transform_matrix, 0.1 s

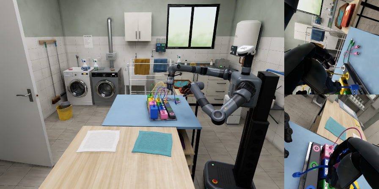R 655 -24 215, 0 1 -100, 3 100 1, 0, tips 18 36 108, 24 51 110, 6 45 63, -14 43 56. L 525 -34 194, 64 -14 -76, -9 96 -26, 45, tips 16 -16 123, 26 -78 124, 6 -78 125, -15 -78 121. Base. Camera 459 1540 736, 28 -90 -34, -95 -30 0
right matrix: -1.000 0.025 0.002 0.655 0.025 1.000 0.008 -0.024 -0.002 0.008 -1.000 0.215; gripper: 0.000; thumb: 0.018 0.036 0.108; index: 0.024 0.051 0.110; middle: 0.006 0.045 0.063; ring: -0.014 0.043 0.056
left matrix: -0.766 -0.094 0.636 0.525 -0.237 0.961 -0.144 -0.034 -0.597 -0.261 -0.758 0.194; gripper: 0.045; thumb: 0.016 -0.016 0.123; index: 0.026 -0.078 0.124; middle: 0.006 -0.078 0.125; ring: -0.015 -0.078 0.121
base: 0.000 0.000 0.000

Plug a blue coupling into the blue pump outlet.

right matrix: -1.000 0.025 0.001 0.654 0.025 1.000 0.008 -0.024 -0.001 0.008 -1.000 0.215; thumb: 0.019 0.048 0.102; index: 0.023 0.039 0.101; ring: -0.013 0.043 0.056
left matrix: -0.766 -0.094 0.636 0.525 -0.237 0.961 -0.144 -0.034 -0.597 -0.261 -0.758 0.193; thumb: 0.017 -0.016 0.123; index: 0.027 -0.078 0.124; ring: -0.016 -0.078 0.121
